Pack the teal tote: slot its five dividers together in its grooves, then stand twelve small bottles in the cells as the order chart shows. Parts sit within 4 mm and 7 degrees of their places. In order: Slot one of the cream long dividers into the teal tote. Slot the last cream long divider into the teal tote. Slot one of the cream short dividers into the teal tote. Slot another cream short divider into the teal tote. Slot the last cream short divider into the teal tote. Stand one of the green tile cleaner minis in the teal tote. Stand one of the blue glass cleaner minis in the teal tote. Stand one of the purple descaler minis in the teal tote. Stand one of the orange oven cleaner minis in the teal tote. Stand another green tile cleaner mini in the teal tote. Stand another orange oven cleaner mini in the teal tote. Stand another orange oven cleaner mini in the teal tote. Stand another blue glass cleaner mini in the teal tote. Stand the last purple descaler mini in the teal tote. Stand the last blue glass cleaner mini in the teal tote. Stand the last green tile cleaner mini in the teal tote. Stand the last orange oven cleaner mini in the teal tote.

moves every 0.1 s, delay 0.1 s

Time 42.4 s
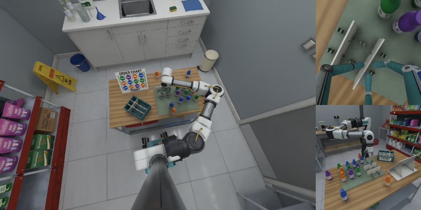C568 R518744381500600500520500402018t500486700i514508700m486508700e598665336

R499512499t500506500i495497500m505497500
Rt500506500i495497500m505497500
Rt500506500i495497500m504497500
Rt500501500i494497500m505497500
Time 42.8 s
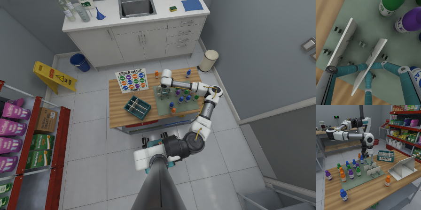C568 R518747381500600500520500402008t500491700i510506700m490506700e598667336

Rt500500499i494496499m500500499
Ri494496499
R500497498t500511496i493494496m508495496
R500490498t500518494i484489491m518489492
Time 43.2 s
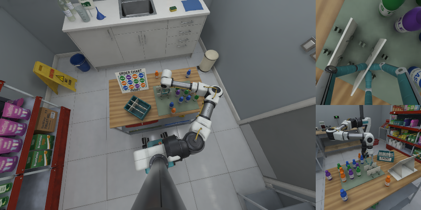C568 R518747381500600500520500402004t500491700i505504700m492505699e598667336

R499480498t500523491i477485487m525485489
R495465497i477484487m521485490e500483502
R489454494500499500500
R477450486500495500500t500520492
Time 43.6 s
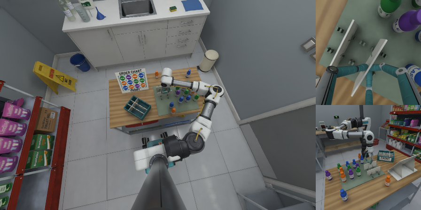C568 R517739380500600500520500402000t500493699i504505699m495505698e598662336

R464453479500490500500i478483488
R453462472500485500500
R445472468500481499500
R441482465499478500500
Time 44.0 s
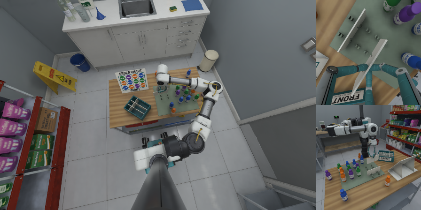C568 R504726373500600500534500406000t500493699i504504699m495504698e590658341

R439487465499477500500e457494518
R439493464499476500500e454496517
R439496463500476500500i479483488e453497515
R439499463500476500500e451500513
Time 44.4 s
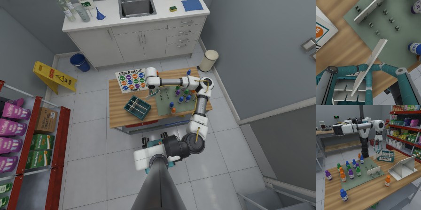C568 R485723361500600500557499418000t500493699i504504699m495504698e575656347

R438499464500476501500e449501511
R438501464500476501500e446502509
R439502464500477501500
R444504467500480501500i480482488m519485490
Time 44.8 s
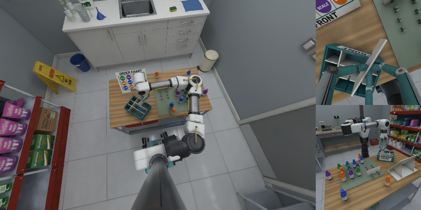C568 R468724352500600500575500434000t500493699i504504699m496504698e562656350

R451505470500484501500
R463508477500490500500
R475509484500494500500
R486507491
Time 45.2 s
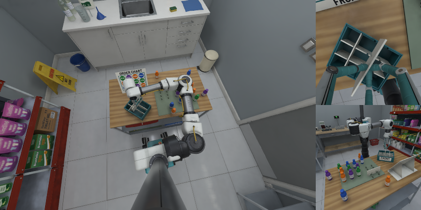C568 R453726342500600500585500448000t500493699i504504699m495504698e544658350

hold
hold
hold
R499504499
R499508500t501521492i481481489
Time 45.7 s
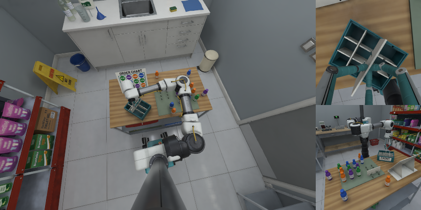C568 R452727341500600500586500449000t500493699i504504699m495504698e543659350

R499510500
R499508500
R499505499501500500500
hold
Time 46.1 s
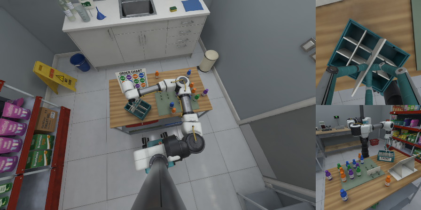C568 R452730342500600499586500449000t500493699i504504699m496504698e543661350

hold
hold
R499499499500501499500
R499499499500502499500t501521491m518485490
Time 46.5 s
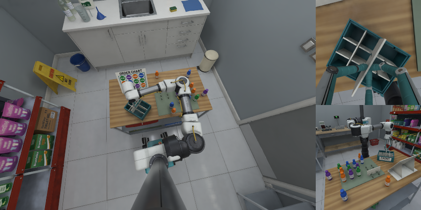C568 R452731342500600500586500449000t500493699i504504699m496504698e543661350

hold
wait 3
Rt501521491i482482488m517485490
hold
hold
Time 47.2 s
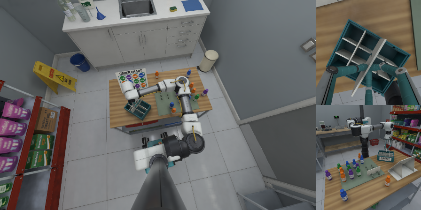C568 R452731342501600500585499447000t500493699i504503699m496504698e542661350

R499501499
R499502499
R499504499t501522491i482482489m516485491
R499504498t501522491
Rt501522491
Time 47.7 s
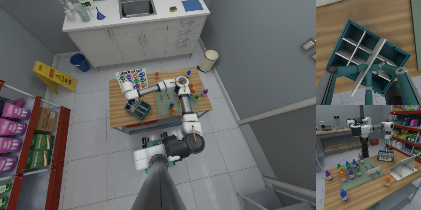C568 R451732342501600500585499447000t500493699i504503699m496504698e542661350

R499501498t501522491
Rt501522491
Rt501522491
Rt501522491
Rt501522491m515486492
R499498498t501522491i482481489
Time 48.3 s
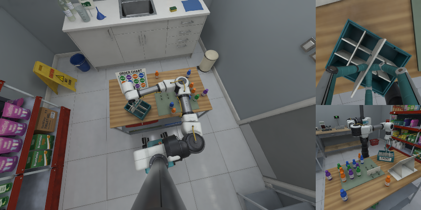C568 R451732342501600500585500447000t500493699i504503699m496504698e542662350

R499494498t501522491
R499491498t501522491
R499490498t502522491
Rt502522491
R499495499t502522491i483481489m515485492
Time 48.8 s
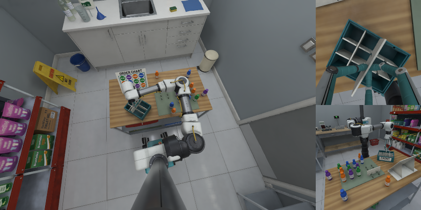C568 R451730342501600500585499447000t500493699i504503699m495504698e542660350

Rt502522491
Rt502522491m514486492
Rt502522491
Rt502522491
Rt502522491
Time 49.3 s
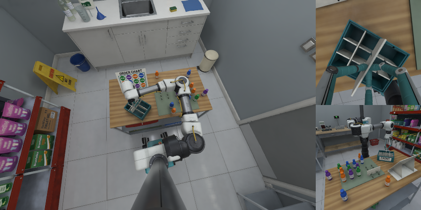C568 R451730342501600500585499447000t500493699i504503699m495504698e542660350

R500499498t502522491
R500500498500499501500t502522491
R501502498t502522491
R500503498t502522491
R500503499t502522491
Rt502522491
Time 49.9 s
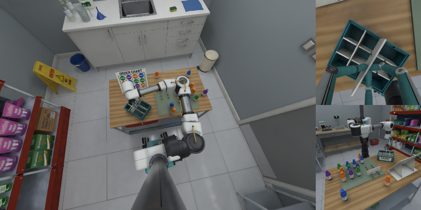C568 R452731342500600500585500448000t500493699i504503699m495504698e543661350

Rt502522491
Rt502522491
Rt502522491
Rt502522491i484481490m513486492
Rt502522491
Rt502522491
R499499499500500499500t502522491i484480489
Rt502522491
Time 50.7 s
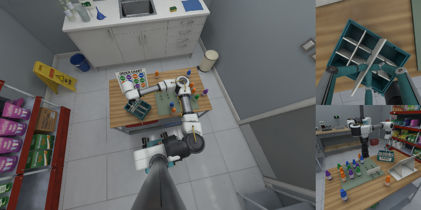C568 R452731342500600500585500448000t500493699i504503699m495504698e543661350

Rt502522491
Rt502522491
Rt502522491
Rt502522491i484481490
Rt502522491
Rt502522491
R499499499500501499500t502522491
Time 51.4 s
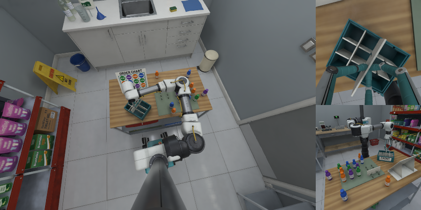C568 R452731342501600500585499448000t500492699i504503699m495504698e542661350

Rt502522491
Rt502522491
Rt502522491
Rt502522491m513485493
Rt502522491
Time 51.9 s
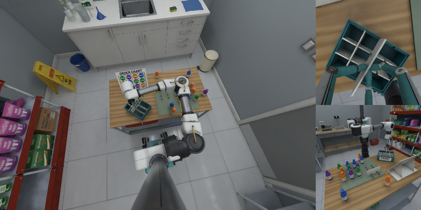C568 R452731342501600500585499447000t500492699i504503699m495504698e542661350

Rt502522490m513485492
Rt502522491i483480489
R499501498t502522491
R499503498t502522491
R500504498t502522491
